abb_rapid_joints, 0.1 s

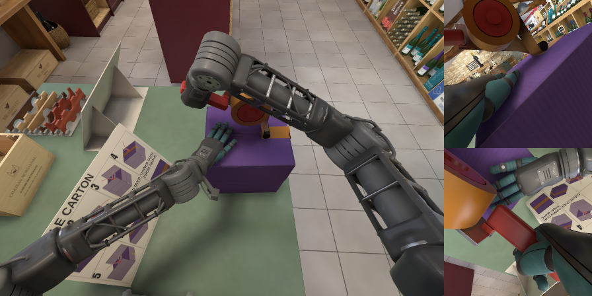R joints 67 32 -51 101 46 -91 -100, 655 -156 385, 91 -23 -33, -20 47 -86, 0, tips 32 77 87, 21 96 126, 6 40 79, -8 23 77. L joints 68 19 -91 98 22 -38 56, 526 -158 182, 26 -31 -92, -60 69 -40, 30, tips 56 -104 74, 27 -144 96, 4 -154 101, -17 -146 97. Torso joints 366. Base. Head -25 58. Camera 223 -29 756, 48 -22 -85, -42 -91 0
T_ROB_R: MoveAbsJ [66.8,31.8,-50.6,101.2,45.9,-91.0,-100.0], vmax, fine, tool0;
T_ROB_R: g_MoveTo 0.0;
T_ROB_R: Set_thumb [31.6,77.5,87.0];
T_ROB_R: Set_index [21.2,96.1,125.6];
T_ROB_R: Set_middle [6.1,40.3,79.3];
T_ROB_R: Set_ring [-7.6,22.7,77.0];
T_ROB_L: MoveAbsJ [68.1,18.7,-91.0,97.6,21.8,-37.9,56.3], vmax, fine, tool0;
T_ROB_L: g_MoveTo 30.5;
T_ROB_L: Set_thumb [55.6,-103.7,74.1];
T_ROB_L: Set_index [26.9,-144.1,96.3];
T_ROB_L: Set_middle [4.1,-154.3,101.2];
T_ROB_L: Set_ring [-17.3,-145.7,96.6];
Set_torso [366.0];
Set_base [0.0,0.0,0.0];
Set_head [-25.0,58.1];

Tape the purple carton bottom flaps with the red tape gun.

T_ROB_R: MoveAbsJ [66.4,30.4,-51.0,100.3,44.9,-89.5,-99.1], vmax, fine, tool0;
T_ROB_R: Set_thumb [30.4,90.8,65.1];
T_ROB_R: Set_index [21.2,95.8,125.7];
T_ROB_R: Set_middle [6.1,40.7,76.1];
T_ROB_R: Set_ring [-6.6,19.7,71.9];
T_ROB_L: MoveAbsJ [69.0,18.3,-92.1,97.2,24.5,-38.3,55.2], vmax, fine, tool0;
T_ROB_L: g_MoveTo 15.3;
T_ROB_L: Set_index [27.3,-141.1,99.5];
T_ROB_L: Set_middle [7.1,-146.3,109.1];
T_ROB_L: Set_ring [-18.3,-143.2,99.4];
Set_base [0.0,0.1,0.0];
